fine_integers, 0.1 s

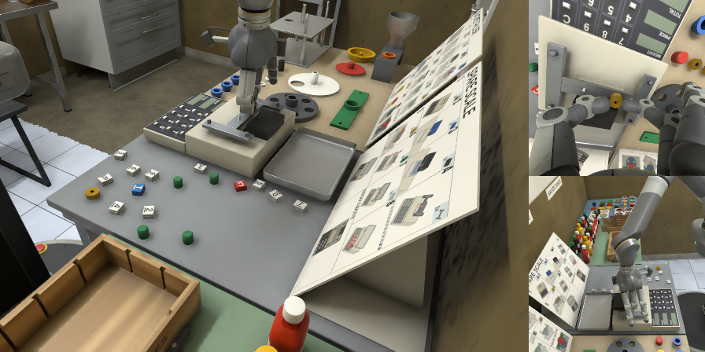R 484 445 96, -3 9 -100, -33 94 10, 17, tips 0 -22 158, 30 110 168, 0 18 161, -30 111 167. Camera 847 -178 470, -35 69 -63, 86 50 7
48390,44498,9569,5251,-30750,-1471,1712,0,-2228,15803,3035,11045,16781,0,1813,16051,-3034,11127,16734

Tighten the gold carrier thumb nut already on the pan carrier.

48427,44512,9452,-1403,-31366,-1505,211,0,-2086,15745,3034,11033,16792,0,1424,15869,-3034,11116,16744
